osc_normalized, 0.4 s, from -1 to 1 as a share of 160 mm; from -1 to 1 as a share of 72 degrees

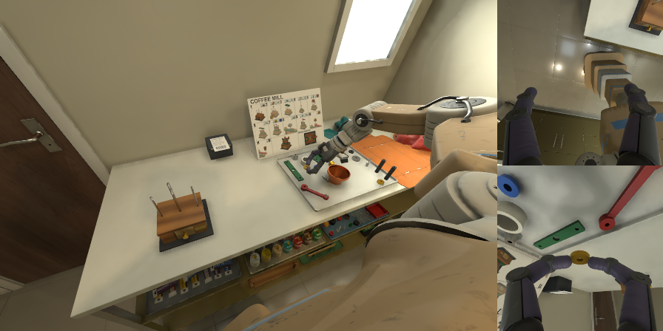R 394 -572 84, 40 34 -85, -65 76 0, 20, tips 0 -19 129, 0 18 129. L 317 297 438, 0 0 -100, 0 -100 0, 126, tips 0 75 146, 0 -74 147. Base. Head -36 42. Camera 87 -51 594, 60 -43 -67, -58 -81 0

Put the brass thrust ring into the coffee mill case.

[0.131, 0.632, 0.226, -0.001, -0.005, -0.176, 0.91, 0.000, 0.006, 0.000, 0.000, -0.010, -0.003, 0.000, 0.002, -0.001, 0.000, 0.000, 0.000, -1.00, 0.000, 0.000, 0.000, 0.000, 0.000, 0.000, 0.000, 0.000, 0.000, 0.000, 0.000]
